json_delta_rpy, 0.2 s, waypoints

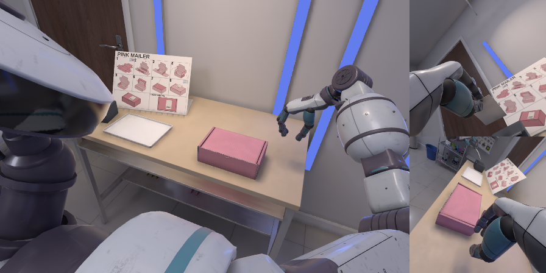R 833 -280 964, -1 1 -100, 19 98 0, 31, tips 22 32 154, 30 84 155, 6 84 155. L 698 602 978, 91 20 -37, -36 -7 -93, 0, tips 22 -50 153, 30 -66 154, 6 -67 154. Base. Camera 43 -249 1445, 76 30 -58, 39 -92 4

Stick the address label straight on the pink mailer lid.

{"right": {"position": {"x": -0.1, "y": 0.0, "z": 0.2}, "rotation": {"roll": -0.1, "pitch": 0.0, "yaw": 0.0}, "thumb": {"thumb_x": 0.1, "thumb_y": 0.2, "thumb_z": 0.0}, "index": {"index_x": 0.0, "index_y": 0.0, "index_z": 0.5}, "middle": {"middle_x": 0.0, "middle_y": -0.1, "middle_z": 0.0}}, "left": {"position": {"x": -16.3, "y": -3.0, "z": 17.0}, "rotation": {"roll": 0.0, "pitch": -0.2, "yaw": -0.2}, "thumb": {"thumb_x": 0.9, "thumb_y": -6.9, "thumb_z": -2.1}, "index": {"index_x": -0.3, "index_y": 5.7, "index_z": -2.1}, "middle": {"middle_x": 0.2, "middle_y": 1.6, "middle_z": -0.9}}}
